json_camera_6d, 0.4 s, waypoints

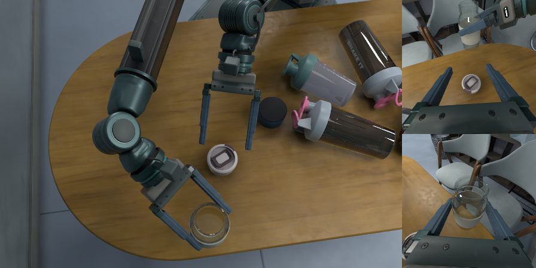R 17 166 714, 65 70 29, -64 72 -28, 73. L 49 13 782, -11 97 23, -99 -12 4, 80. Camera 868, 0 -36 -93
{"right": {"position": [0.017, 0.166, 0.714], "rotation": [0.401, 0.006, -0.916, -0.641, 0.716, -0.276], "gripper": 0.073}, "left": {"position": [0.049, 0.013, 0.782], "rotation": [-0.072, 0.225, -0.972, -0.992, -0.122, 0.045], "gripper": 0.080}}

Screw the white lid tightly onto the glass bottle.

{"right": {"position": [0.017, 0.166, 0.714], "rotation": [0.401, 0.006, -0.916, -0.641, 0.716, -0.276], "gripper": 0.063}, "left": {"position": [0.047, 0.043, 0.845], "rotation": [-0.110, 0.598, -0.794, -0.992, -0.121, 0.046], "gripper": 0.080}}
